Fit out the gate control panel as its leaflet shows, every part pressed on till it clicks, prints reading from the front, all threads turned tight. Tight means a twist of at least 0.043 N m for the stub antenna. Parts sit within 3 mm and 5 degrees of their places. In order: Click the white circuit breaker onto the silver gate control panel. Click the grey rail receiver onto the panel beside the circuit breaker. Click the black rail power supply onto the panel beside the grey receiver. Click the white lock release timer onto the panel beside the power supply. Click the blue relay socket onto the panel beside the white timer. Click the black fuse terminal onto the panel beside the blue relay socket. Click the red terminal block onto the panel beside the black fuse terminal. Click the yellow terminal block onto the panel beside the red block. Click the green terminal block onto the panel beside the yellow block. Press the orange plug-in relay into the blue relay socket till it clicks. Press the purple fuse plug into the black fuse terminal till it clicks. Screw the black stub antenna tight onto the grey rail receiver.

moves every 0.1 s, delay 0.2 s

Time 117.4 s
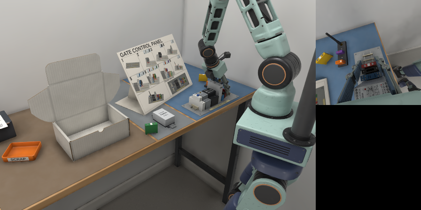C530 R583643545542584535564500423054e565506483

hold
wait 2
R500499500
R500495500
R499489501
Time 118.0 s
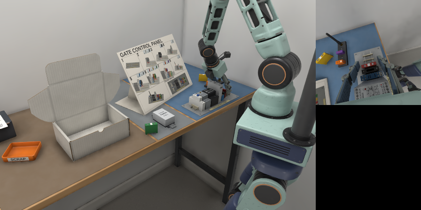C530 R583643545542584535564500423065e565505483

R498480506499498500500
R495471514499494501500
R492469526499489501500
R487472538499483501500
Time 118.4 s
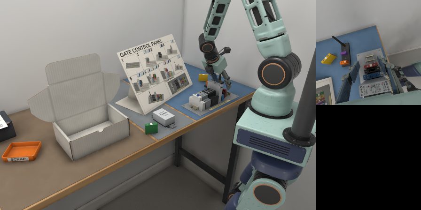C530 R582634548540584536567500426065e572501479

R483481549499479501504
R481490554499477500500
R480498556500475500503
R479504557502474500500
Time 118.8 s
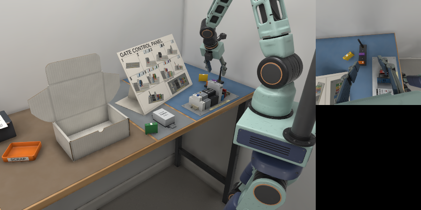C530 R575626567527586544585500448070e578500482

R482510551502477499500
R485517540502482499500
R489519528503487500500
R494519514502493500500
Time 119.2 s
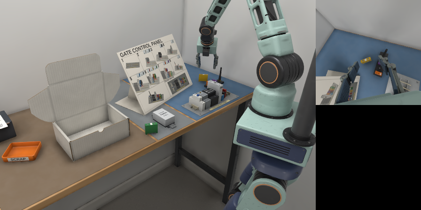C530 R567629589513585552597499478071e578507495

R497513504
R499507501
R500503500
hold
